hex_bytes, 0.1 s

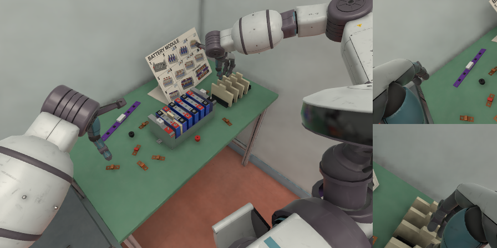R 180 667 928, 2 100 1, 71 -2 70, 21, tips 21 37 153, 33 79 154, 9 79 155. L -290 521 409, 0 100 1, 62 1 -79, 119, tips 21 36 139, 30 -151 139, 6 -151 140. Base. Camera 850, -1 75 66, 100 2 0

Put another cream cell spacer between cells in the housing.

7F092980D800800800D23800800800800800800800800800800800800800800800000800800800800800800800800800800800800
